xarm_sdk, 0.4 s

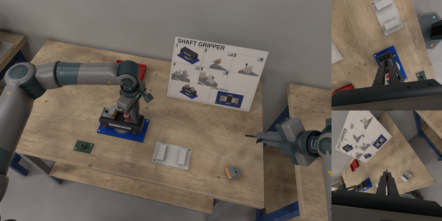R 726 -304 263, 30 50 -82, -32 -75 -57, 5. L 641 166 120, 0 0 -100, -100 -4 0, 12. Base. Camera 249 -193 941, 49 27 -83, 51 -86 3
right.set_servo_cartesian([726.1, -304.3, 263.4, -144.9, -3.6, -25.9])
right.set_gripper_position(35)
left.set_servo_cartesian([641.3, 166.1, 119.6, 179.9, -0.2, -87.7])
left.set_gripper_position(77)
base.move(0.0, 0.0, 0.0)

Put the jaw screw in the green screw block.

right.set_servo_cartesian([726.0, -304.4, 263.6, -144.9, -3.6, -25.9])
right.set_gripper_position(0)
left.set_servo_cartesian([641.1, 166.3, 130.9, 179.8, -0.1, -48.8])
left.set_gripper_position(1)
base.move(0.0, 0.1, 0.0)
